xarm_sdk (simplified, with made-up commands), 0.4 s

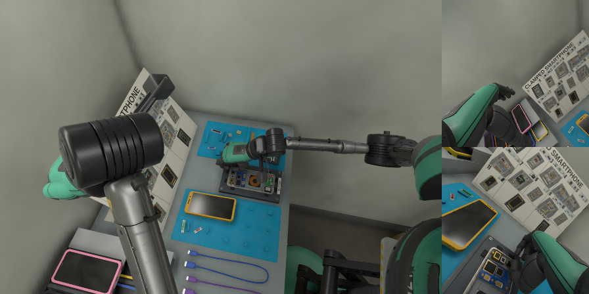R 490 -253 877, 8 -2 -100, 99 14 7, 1, tips 18 35 107, 18 59 108, 6 43 74, -10 40 66, -21 39 60. L 603 40 1253, 0 0 -100, -100 0 0, 96, tips 15 12 123, 21 -106 124, 4 -106 125, -13 -107 122, -28 -104 102. Base. Camera 377 127 1617, 20 -51 -84, -94 -35 -1
right.set_servo_cartesian([490.3, -252.8, 876.9, 175.8, 2.0, 98.1])
right.set_gripper_position(9)
right.move_thumb(17.6, 35.2, 106.5)
right.move_index(18.1, 59.2, 108.3)
right.move_middle(6.4, 43.3, 73.8)
right.move_ring(-9.5, 40.2, 65.7)
right.move_little(-21.2, 39.4, 59.6)
left.set_servo_cartesian([603.3, 39.9, 1253.1, 179.8, 0.0, -90.0])
left.set_gripper_position(850)
left.move_thumb(15.1, 12.0, 123.1)
left.move_index(21.1, -105.7, 124.2)
left.move_middle(4.0, -106.2, 125.3)
left.move_ring(-12.5, -106.9, 121.5)
left.move_little(-28.1, -104.4, 102.2)
base.move(0.0, 0.0, 0.0)

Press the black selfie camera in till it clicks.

right.set_servo_cartesian([493.8, -250.4, 865.8, 173.9, -0.1, 98.6])
right.move_thumb(17.5, 35.3, 106.5)
right.move_index(17.8, 59.1, 108.2)
right.move_middle(6.3, 43.6, 73.7)
right.move_ring(-9.5, 40.3, 65.8)
right.move_little(-21.1, 39.4, 59.7)
left.set_servo_cartesian([603.3, 39.7, 1253.2, 179.8, 0.0, -90.0])
base.move(-0.1, 0.0, 0.0)
